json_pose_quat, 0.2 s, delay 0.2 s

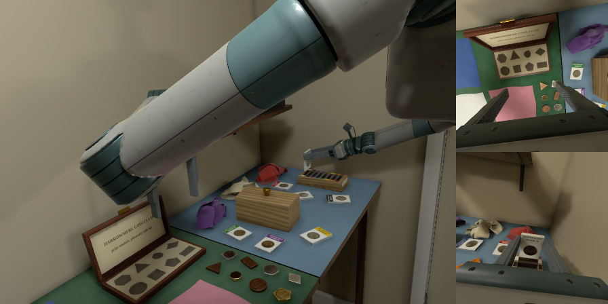R 567 -628 126, 95 1 -30, 2 -100 0, 59. L 615 122 216, 0 0 -100, 0 -100 0, 128. Base. Camera 8 659 589, 59 -75 -30, -80 -60 -8
{"right": {"position": [0.567, -0.628, 0.126], "rotation": [0.003, -0.808, -0.007, -0.590], "gripper": 0.059}, "left": {"position": [0.615, 0.122, 0.216], "rotation": [0.001, -1.000, 0.000, 0.001], "gripper": 0.128}, "base": [0.000, 0.000, 0.000]}

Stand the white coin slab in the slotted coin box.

{"right": {"position": [0.567, -0.628, 0.119], "rotation": [0.002, -0.808, -0.005, -0.589], "gripper": 0.053}, "left": {"position": [0.614, 0.122, 0.217]}}
